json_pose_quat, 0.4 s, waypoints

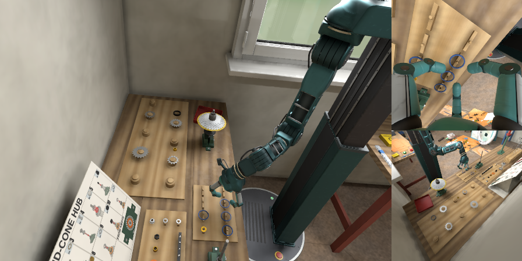R 328 270 68, 0 0 -100, -99 -12 0, 46, tips 0 -32 136, 27 15 136, -27 16 137. Base. Camera 468 869 914, 3 -75 -66, -99 -13 11
{"arm": {"position": [0.328, 0.270, 0.068], "rotation": [0.000, -0.747, 0.664, 0.000], "gripper": 0.046, "thumb": [0.000, -0.032, 0.136], "index": [0.027, 0.015, 0.136], "middle": [-0.027, 0.016, 0.137]}, "base": [0.000, 0.000, 0.000]}

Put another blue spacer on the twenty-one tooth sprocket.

{"arm": {"position": [0.328, 0.270, 0.017], "rotation": [0.001, -0.747, 0.665, 0.000], "index": [0.027, 0.016, 0.136], "middle": [-0.028, 0.016, 0.136]}}
